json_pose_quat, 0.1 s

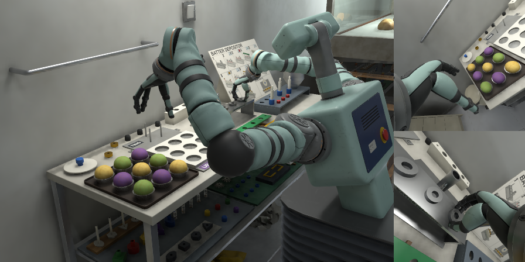R 625 -286 93, 2 -9 -100, 100 0 2, 30, tips 13 19 104, 20 62 105, 6 61 106. L 419 422 272, 0 0 -100, -100 -9 0, 81, tips 13 10 103, 18 -89 104, 3 -90 105. Base. Camera -279 1090 592, 60 -71 -37, -77 -63 -4
{"right": {"position": [0.625, -0.286, 0.093], "rotation": [0.040, 0.705, 0.707, -0.026], "gripper": 0.030, "thumb": [0.013, 0.019, 0.104], "index": [0.020, 0.062, 0.105], "middle": [0.006, 0.061, 0.106]}, "left": {"position": [0.419, 0.422, 0.272], "rotation": [0.000, -0.737, 0.675, 0.002], "gripper": 0.081, "thumb": [0.013, 0.010, 0.103], "index": [0.018, -0.089, 0.104], "middle": [0.003, -0.090, 0.105]}, "base": [0.000, 0.000, 0.000]}

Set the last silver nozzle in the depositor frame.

{"right": {"position": [0.625, -0.286, 0.092], "gripper": 0.043, "thumb": [0.013, 0.010, 0.104], "index": [0.020, 0.069, 0.105], "middle": [0.006, 0.068, 0.105]}, "left": {"position": [0.419, 0.421, 0.272]}}
